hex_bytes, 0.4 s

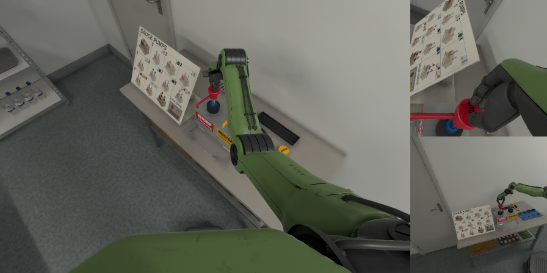R 38 584 578, -2 100 -1, -23 1 97, 12, tips 15 33 124, 23 60 126, 7 61 126, -10 40 66. Base. Camera 878, 0 87 50, 100 0 0

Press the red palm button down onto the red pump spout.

7F98108097F87F47FBDF8800800800800800800800800800800800800800800800
